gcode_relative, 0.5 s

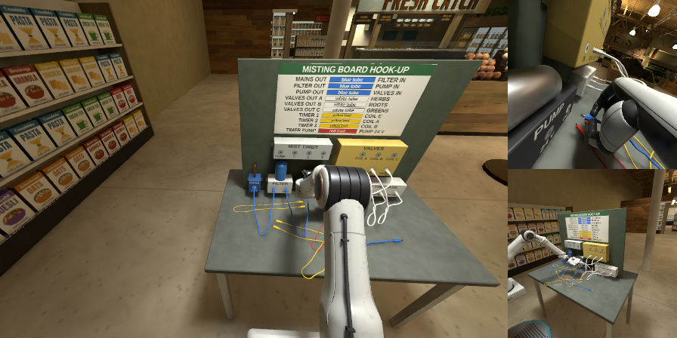R 758 -252 856, 34 -33 -88, -1 -94 35, 0, tips 23 51 154, 26 79 157, 9 64 88, -14 62 79, -32 60 72. Base. Camera 30 160 1584, 80 3 -59, 4 -100 0

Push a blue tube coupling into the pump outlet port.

G91 G1 X32.4 Y-0.1 Z3.8 A0.0 B-1.0 C1.0 S0.0
M100 (thumb) 0.3 3.7 -1.8
M100 (index) 1.0 -3.2 -1.6
